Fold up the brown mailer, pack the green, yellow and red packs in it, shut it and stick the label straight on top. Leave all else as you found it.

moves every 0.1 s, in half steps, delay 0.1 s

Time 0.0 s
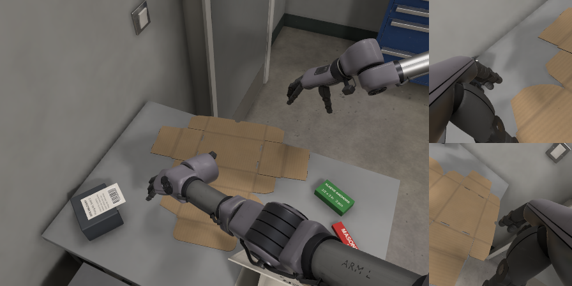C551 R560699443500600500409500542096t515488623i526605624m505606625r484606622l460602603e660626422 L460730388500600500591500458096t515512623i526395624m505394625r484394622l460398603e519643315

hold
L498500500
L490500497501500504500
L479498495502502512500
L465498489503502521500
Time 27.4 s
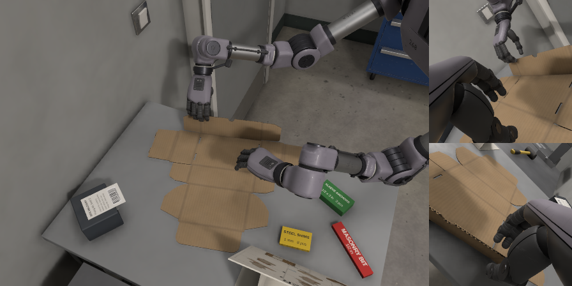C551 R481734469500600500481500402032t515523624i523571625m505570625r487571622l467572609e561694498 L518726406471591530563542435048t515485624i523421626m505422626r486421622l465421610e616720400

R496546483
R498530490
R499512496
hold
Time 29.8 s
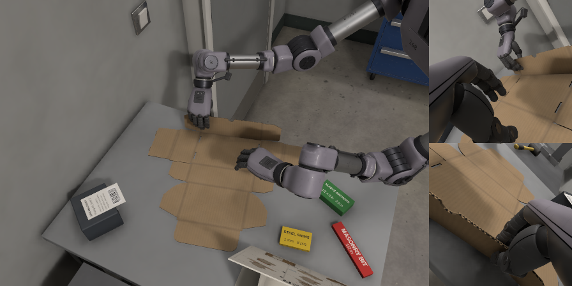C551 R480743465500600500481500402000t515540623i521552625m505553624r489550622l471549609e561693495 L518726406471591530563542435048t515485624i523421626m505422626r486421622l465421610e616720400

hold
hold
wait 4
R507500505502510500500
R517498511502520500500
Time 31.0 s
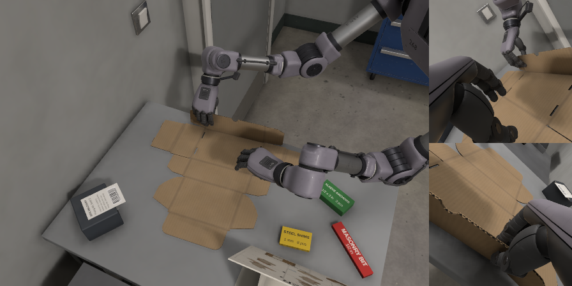C551 R484742468500600500465500406000t515540623i521552625m505552625r489550622l472549609e569703497 L518726406471591530563542435048t515485624i523421626m505422626r486421622l465421610e616720400

R521502507500524500500
R523500508500524500500
R521500507500522498500
R521500505500522498500
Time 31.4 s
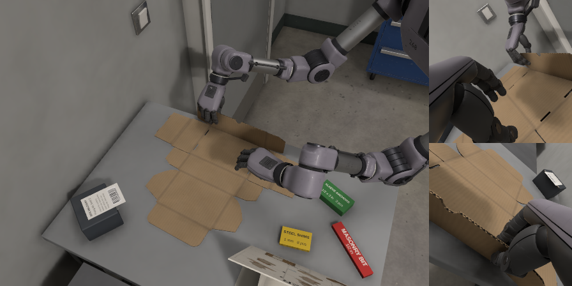C551 R489742469499600500449500414000t515540623i521552625m505552625r489550622l472549609e576710498 L518726406471591530563542435048t515485624i523421626m505422626r486421622l465421610e616720400

R521500505500524500500
R522500503500524500500
R524502504500524500500
R522500501500524500500
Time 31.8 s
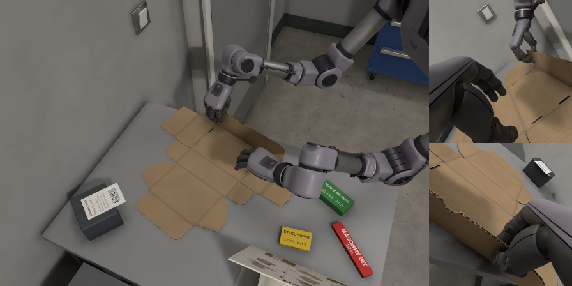C551 R493742470500600500436500423000t515540623i521552625m505552625r489550622l472549609e583715497 L518726406471591530563542435048t515485624i523421626m505422626r486421622l465421610e616720400

R522500501500524500500
R520500499502522498500
R518502499502522498500
R517500496500524500500
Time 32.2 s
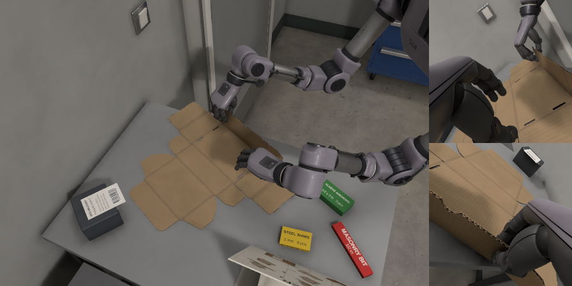C551 R498742471500600500424500435000t515540623i521552625m505552625r489550622l472549609e590719494 L518726406471591530563542435048t515485624i523421626m505422626r486421622l465421610e616720400

R517500496500524500500
R515500496500522500500
R509500493500522500500
R503500492500522500500
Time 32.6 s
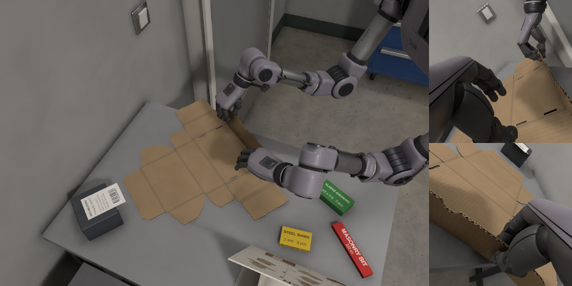C551 R501742470500600499414499449000t515540623i521552625m505552625r489550622l472549609e595721490 L518726406471591530563542435048t515485624i523421626m505422626r486421622l465421610e616720400

R499500492502522498500
R499502492502520498500t507533482m500491496r501492495
R499504496500512500500
R500508498500506500500
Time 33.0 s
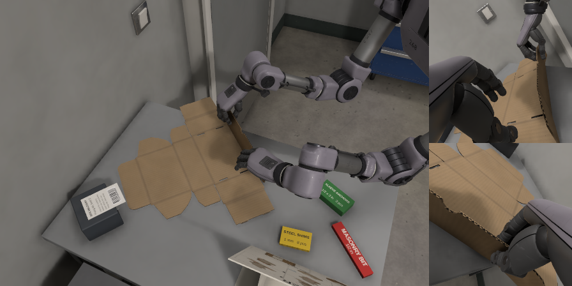C551 R501742468500600500408500462000t515540623i521552625m505552625r489550621l472549609e598721485 L518726406471591530563542435048t515485624i523421626m505422626r486421622l465421610e616720400

hold
hold
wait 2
Rt503518493i499489496m500496498r500497498
Rt500499500i500499500m500499500r500499500
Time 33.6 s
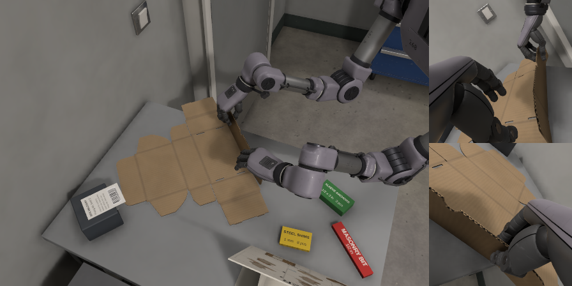C551 R501743468500600500407500463000t515540623i521552625m505552625r489549621l472549609e598721484 L518726406471591530563542435048t515485624i523421626m505422626r486421622l465421610e616720400

Ri500501500m500501500r500501500l500501500
hold
Rt500501500i500501500m500502500r500502500l500502500
Rt500500499i500502500m500502500l500502500
Rt500496500i501506500m500505500r500505500l499505500
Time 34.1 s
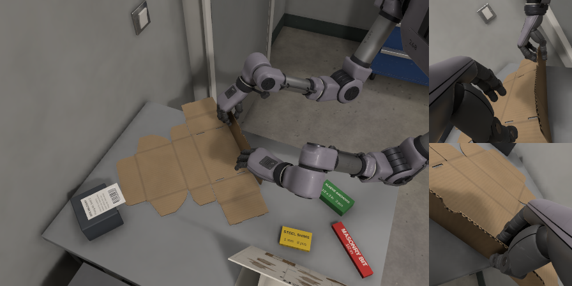C551 R501743468500600500407500463002t515536624i521554626m505553625r489551621l471550609e598721484 L518726406471591530563542435048t515485624i523421626m505422626r486421622l465421610e616720400

Rt500492500i501513499m500509500r499511500l497514501
R500500500t500488500i501512499m500512500l497515500
Rt500492500i501509500r499509500l498511500
Rt500496500r499507501l499505499
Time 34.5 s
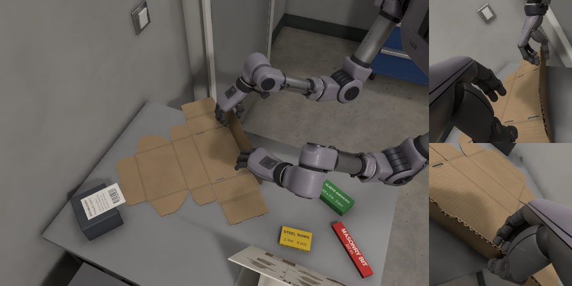C551 R501743468500600500407500463022t515528624i522565625m505564625r488561621l468564610e599721484 L518726406471591530563542435048t515485624i523421626m505422626r486421622l465421610e616720400

Rm500502500l499504500
hold
Rt500501500
Rr500501500
hold
R500484500
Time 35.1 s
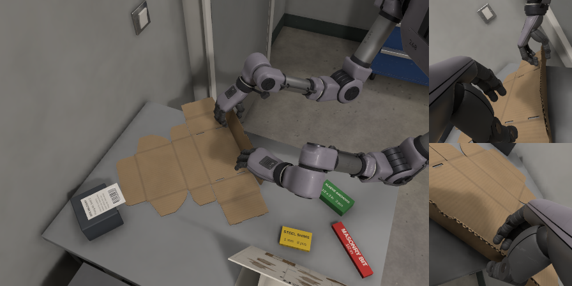C551 R501743468500600500407500463026t515526624i522568625m505567625r487567622l467569610e599721484 L518726406471591530563542435048t515485624i523421626m505422626r486421622l465421610e616720400

R500454500
R500432500
R500426500
R503436519498500502500t500499500i500496500m500497500r500496500l501496500
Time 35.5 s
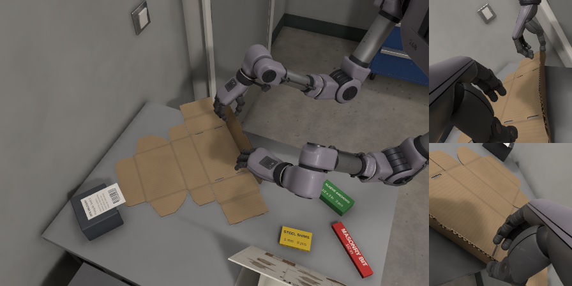C551 R501733468500600500407500463026t515526624i522568625m505567625r487568622l467569610e596719482 L518726406471591530563542435048t515485624i523421626m505422626r486421622l465421610e616720400

R512458552497500506500i500495500m500495500r501494500l501495500
R524480581497500510500i499495500l501494500
R535492590494498513500m500498500r500496500
R546498584494492513500t501510498i500495498m500499499
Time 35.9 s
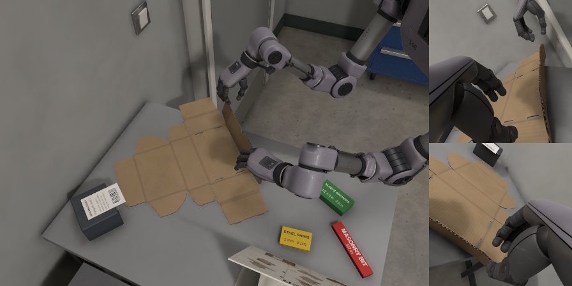C551 R505725480494600498407494463022t515525624i522563626m505563625r488562622l469563610e595721490 L518726406471591531563542435048t515485624i523421626m505422626r486421622l465421610e616720400

R557500576496486512500t500500501i500498500m500499500
R572502562496482512500t500502500m500498500
R582504543497476508500t499501501
R594506522497470504500t500505500
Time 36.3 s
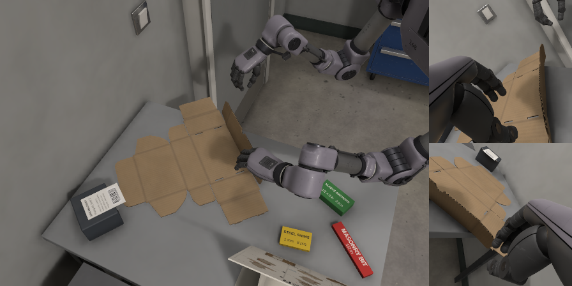C551 R517725494485599494413484454018t515528624i522561625m505561625r488561622l469562610e607727518 L518726406471591531563542435048t515485624i523421626m505422626r486421622l465421610e616720400

R594506504496468501500
R574506495494476499500t501512497i499493498m500496499
R537504496496488497500t500501500i500499500m500500501
Ri500501500
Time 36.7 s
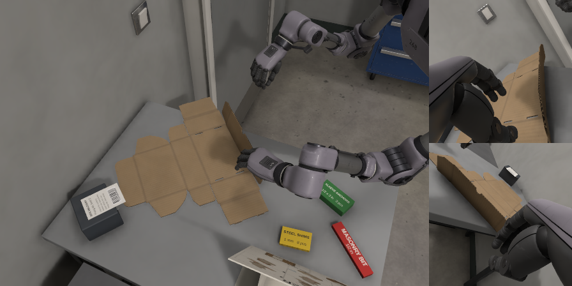C551 R534726495486598490423482439006t516537623i521557625m505559625r488561622l469562610e623723543 L518726406471591531563542435048t515485624i523421626m505422626r486421622l465421610e616720400

Rm500502501
hold
R500498502 L500498500
R500492500e500490502 L500492500e500492500
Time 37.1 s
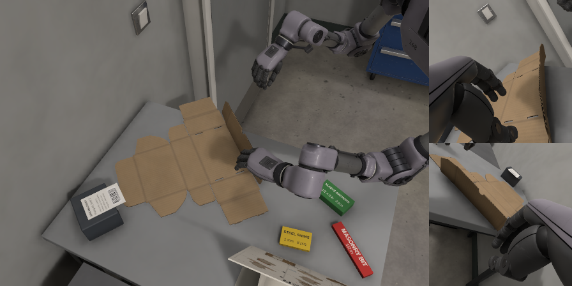C551 R534726495487598489423483438012t515533624i522560625m505560626r488561622l469562610e623722545 L518726406471591530563542435048t515485624i523421626m505422626r486421622l465421610e616720400

R500482500e500482500 L500484500e500482500
R500474500e500474498 L500474500e502472500
R500468500e500466498 L500468500e500466500
R500460500e498460500 L500458500e500460500
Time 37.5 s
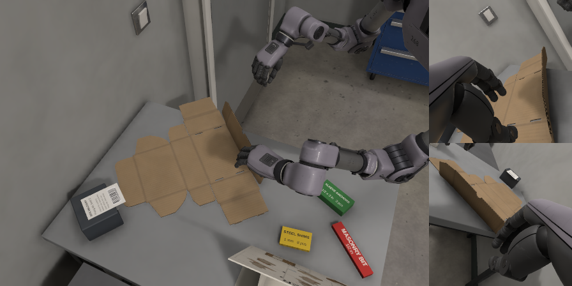C551 R534721495487598489423483438012t515533624i522560625m505560626r488561622l469562610e623719545 L518721406471591530563542435048t515485624i523421626m505422626r486421622l465421610e616716400

R500452500e495456503 L500452500e498458500
R500446500e491454505 L500446500e496456499
R498452500e496456501 L500452500e498458500
R498458500e500458500 L500456500e500456500
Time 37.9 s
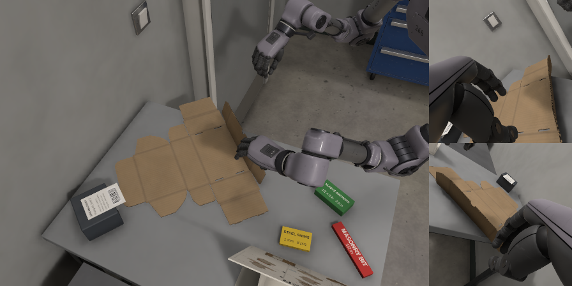C551 R534711495487598489423483438012t515533624i522560625m505560626r488561622l469562610e622710546 L518711406471591530563542435048t515485624i523421626m505422626r486421622l465421610e615708400

R500460500e502458498 L500460500e500458500
R502460500e500458500 L500460500e500458500
R500456500e500458502 L500458500e500458500
R500458500e500456500 L500458500e500458500
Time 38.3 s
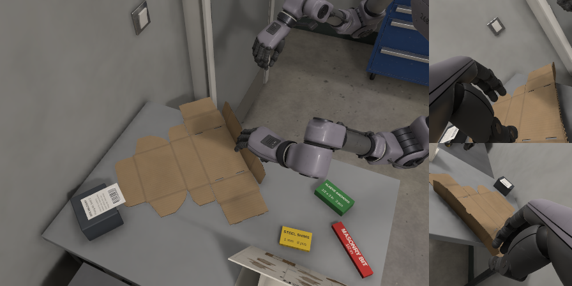C551 R534702495487598489423483438012t515533624i522560625m505560626r488561622l469562610e622701546 L518702406471591530563542435048t515485624i523421626m505422626r486421622l465421610e615699400

R500458500e500458500 L498458500e500458500
R500460500e500458500 L500458500e500458500
R500456500e498458500 L500456500e500458500
R500458500e500458500 L500458500e500458500
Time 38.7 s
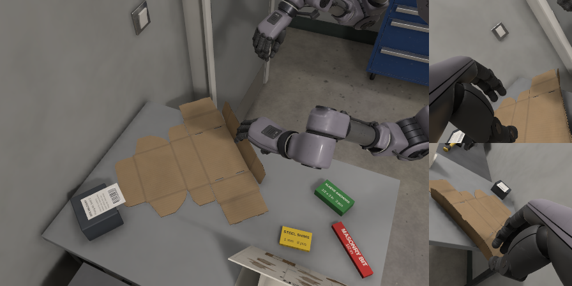C551 R534693495487598489423483438012t515533624i522560625m505560626r488561622l469562610e622692546 L518693406471591530563542435048t515485624i523421626m505422626r486421622l465421610e615690400

R500458500e500458500 L500458500e500458500
R500462500e502460498 L500462500e502460500
R500458500e500458500 L500458500e500458500
R500458500e500458500 L500458500e500458500
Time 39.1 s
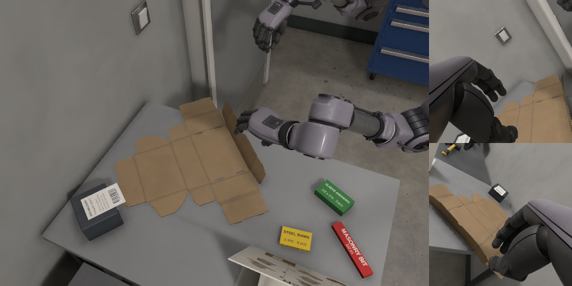C551 R534685495487598489423483438012t515533624i522560625m505560626r488561622l469562610e622683546 L518685406471591530563542435048t515485624i523421626m505422626r486421622l465421610e615681400

R500460500e500458500 L500460500e500458500
R500460500e500458498 L500460500e500458500
R500458500e500458500 L500458500e500458500
R500458500e500458500 L500458500e500458500
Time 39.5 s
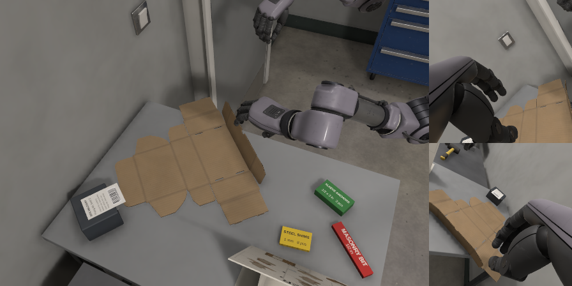C551 R534676495487598489423483438012t515533624i522560625m505560626r488561622l469562610e622674546 L518676406471591530563542435048t515485624i523421626m505422626r486421622l465421610e615672400

R500458500e500458500 L500458500e500458500
R500456500e500456500 L500456500e500456500
R500456500e500456500 L500456500e500456500
R500460500e500458500 L500460500e500458500
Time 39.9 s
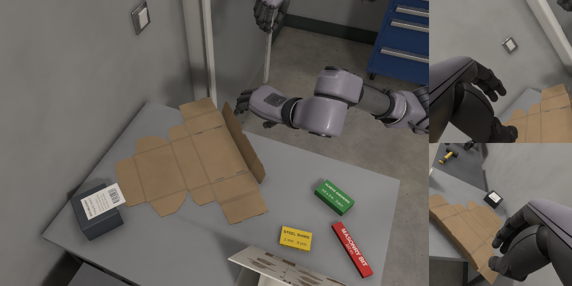C551 R534667495487598489423483438012t515533624i522560625m505560626r488561622l469562610e622665546 L518666406471591530563542435048t515485624i523421626m505422626r486421622l465421610e615663400

R500460500e500458500 L500460500e500458500
R500460500e500458498 L500460500e500458500
R500464500e505460497 L500464500e502460500
R500472500e507464495 L500472500e504464501
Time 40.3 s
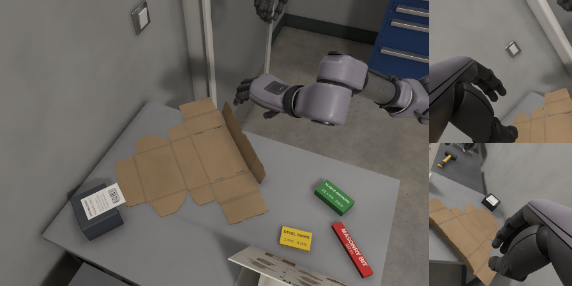C551 R534658495487598489423483438012t515533624i522560625m505560626r488561622l469562610e622656546 L518658406471591530563542435048t515485624i523421626m505422626r486421622l465421610e615654400

R500482500e505476497 L500482500e502476500
Re502490498 L500492500e502488500
hold
R500498500
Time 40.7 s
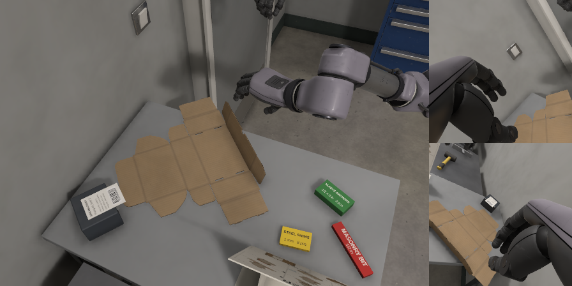C551 R534655495487598489423483438012t515533624i522560625m505560626r488561622l469562610e623651545 L518655406471591530563542435048t515485624i523421626m505422626r486421622l465421610e616649400

L500498500
hold
R500498500
B504500500
B512499499
B523497499
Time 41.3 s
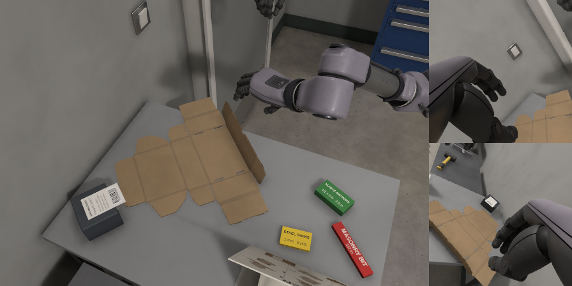C551 R534655495487598489423483438012t515533624i522560625m505560626r488561622l469562610e623651545 L518655406471591530563542435048t515485624i523421626m505422626r486421622l465421610e615649400

B533496498
B543495498
B551494497
B559492497
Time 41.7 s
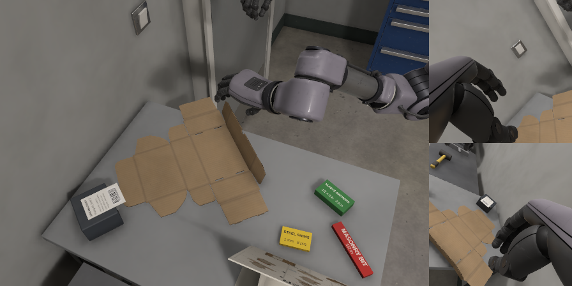C551 R522655494486598489423483439012t515533624i522560625m505560626r488561622l469562610e611651543 L505655405471591531562542434048t515485624i523421626m505422626r486421622l465421610e603649399

B564492497
B568491497
B568492497
B568491496
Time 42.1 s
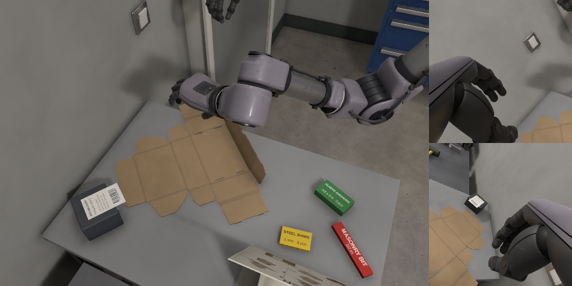C551 R495655492486598489422482439012t515533624i522560625m505560626r488561622l469562610e585651541 L478655403471591531562542434048t515485624i523421626m505422626r486421622l465421610e576649396

B566492496
B564492497
B557493498
B550494498
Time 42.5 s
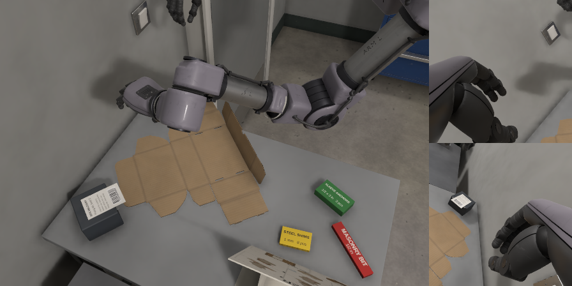C551 R467655490486598489422482440012t515533624i522560625m505560626r488561622l469562610e558651538 L449655401471591531561542433048t515485624i523421626m505422626r486421622l465421610e547649393

B542495497
B533496498
B522497499
B511498500
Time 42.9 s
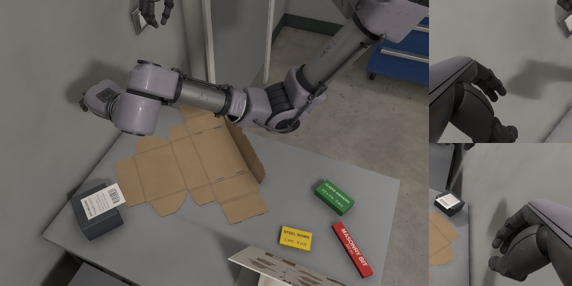C551 R449655489486598489421483441012t515533624i522560625m505560626r488561622l469562610e540651536 L430655401472591531561542433048t515485624i523421626m505422626r486421622l465421610e528649392

hold
hold
hold
hold
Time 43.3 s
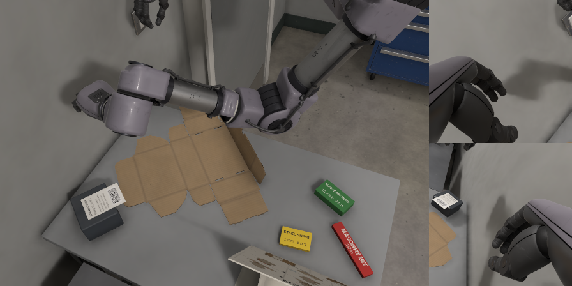C551 R447655489486599489421483441012t515533624i522560625m505560626r488561622l469562610e537651536 L428655400472591531561542433048t515485624i523421626m505422626r486421622l465421610e525649392

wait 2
Lt500504501i501495501m500506497r500502499
Lt500513501i501486501m500522485r501517492l502509499
Lt500522500i502480500m500533465r502534474l506528489
Lt500523498i502481498m500527459r502534456l508540469
